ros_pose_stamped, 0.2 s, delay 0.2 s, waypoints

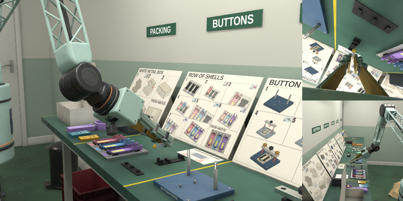R 516 -756 871, 81 5 -59, -23 94 -24, 11. Camera -4 -1573 1142, 49 86 -15, 87 -50 0
pose: {position: {x: 0.5163, y: -0.7562, z: 0.8710}, orientation: {x: -0.158, y: 0.876, z: -0.055, w: 0.452}}
gripper: {position: 0.0107}

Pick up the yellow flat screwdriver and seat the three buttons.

pose: {position: {x: 0.5032, y: -0.7225, z: 0.8849}, orientation: {x: -0.484, y: 0.774, z: -0.152, w: 0.379}}
gripper: {position: 0.0000}
